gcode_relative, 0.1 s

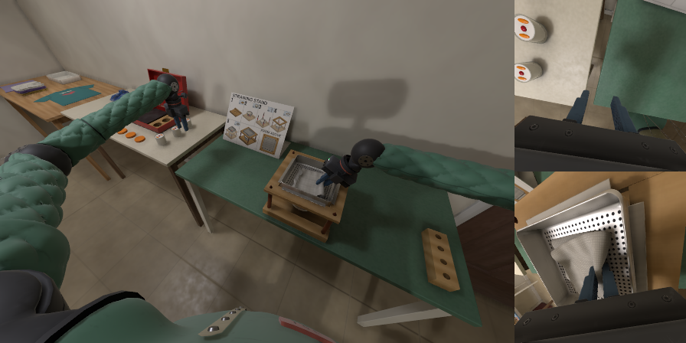R 619 -171 166, 16 40 -90, -32 -84 -43, 10. L 875 518 206, 0 0 -100, -36 -93 0, 41. Base. Camera 143 13 683, 69 10 -71, 15 -99 0

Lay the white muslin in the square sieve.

T1 G91 G1 X-0.3 Y-0.8 Z2.4 A0.2 B0.1 C0.0 S24.2
